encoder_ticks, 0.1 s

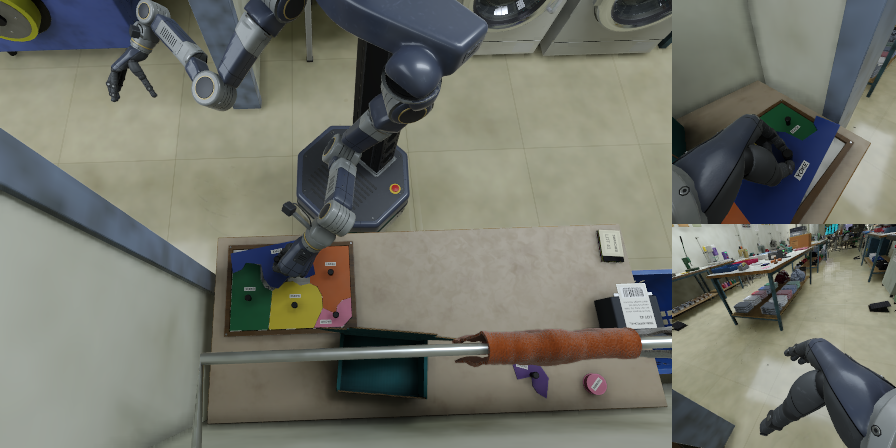R joints 6 62 85 89 -6 -99 -33, 499 -463 100, 44 56 -71, 78 -62 0, 96, tips 15 -12 123, 21 106 124, 4 106 125, -13 107 122, -28 104 102. L joints -34 31 61 108 4 -87 1, 528 213 81, 18 -47 -86, -93 -36 0, 3, tips 15 -36 124, 15 -62 126, 7 -45 64, -10 -42 58, -21 -41 53. Torso joints 472. Base. Camera 592 498 1133, -22 -22 -95, -71 70 0
2116,2752,3019,3062,1980,926,1678,96,15,-12,123,21,106,124,4,106,125,-13,107,122,-28,104,102,1656,2396,2743,3275,2094,1054,2060,3,15,-36,124,15,-62,126,7,-45,64,-10,-42,58,-21,-41,53,472,0,0,2048

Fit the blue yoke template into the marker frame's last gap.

2116,2752,3019,3062,1980,926,1678,96,15,-12,123,21,106,124,4,106,125,-13,107,122,-28,104,102,1699,2396,2733,3211,2162,1048,1969,0,16,-44,122,16,-54,123,7,-45,64,-10,-42,58,-21,-41,53,472,0,0,2048
